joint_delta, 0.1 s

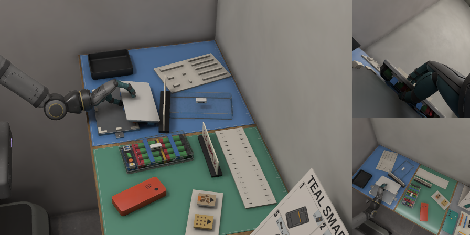R joints -33 4 -47 129 156 48 -159, 566 -36 42, 82 7 -56, 56 4 83, 24, tips 12 13 105, 18 49 106, 4 50 105. Torso joints 282. Base. Camera 435 -1280 1043, 16 74 -66, 98 -21 1

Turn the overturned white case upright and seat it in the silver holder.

R499493500496497491500482t500503500i500494500m500495500 B500500500
